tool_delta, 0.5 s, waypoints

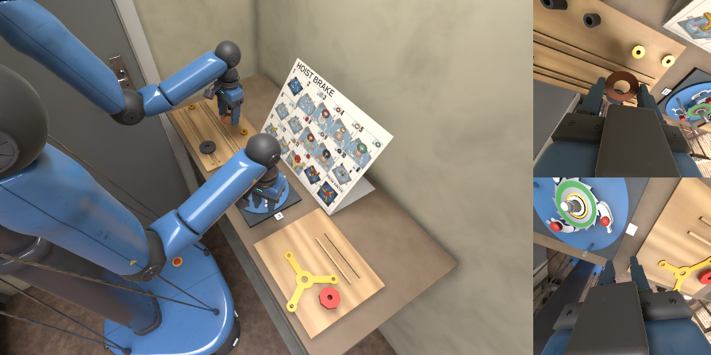R -14 684 413, -1 100 0, 91 1 -41, 30. L -141 683 774, -10 99 -6, 68 3 -74, 59. Base. Camera 790, -1 80 60, 100 1 0

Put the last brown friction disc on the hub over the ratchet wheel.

R425608500499500421500 L456636502497508478492 B500500500
